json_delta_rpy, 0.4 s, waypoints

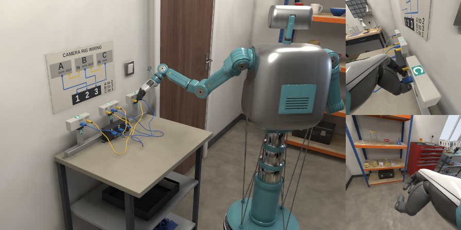R 430 -369 213, 55 15 -82, 26 -97 0, 10, tips 18 30 107, 17 65 108, 7 44 74. L 329 758 164, 28 42 -86, 85 -52 2, 14, tips 13 -27 124, 15 -68 125, 6 -44 66. Base. Camera -1566 787 860, 91 -11 -39, -11 -99 2

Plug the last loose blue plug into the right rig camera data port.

{"right": {"position": {"x": 0.0, "y": -0.2, "z": 0.0}, "thumb": {"thumb_x": -0.3, "thumb_y": -0.4, "thumb_z": -0.2}, "index": {"index_x": -0.1, "index_y": -0.2, "index_z": 0.0}, "middle": {"middle_x": 0.0, "middle_y": 0.2, "middle_z": -0.4}}, "left": {"position": {"x": -29.2, "y": -37.1, "z": 33.5}, "rotation": {"roll": 0.8, "pitch": -0.4, "yaw": -8.4}, "grip": 0.21, "thumb": {"thumb_x": 2.0, "thumb_y": 5.8, "thumb_z": 0.1}, "index": {"index_x": 0.2, "index_y": -4.9, "index_z": 0.2}, "middle": {"middle_x": 0.0, "middle_y": 0.0, "middle_z": 5.7}}, "base": {"forward": -0.1, "left": 0.2, "turn_left": 0.0}}
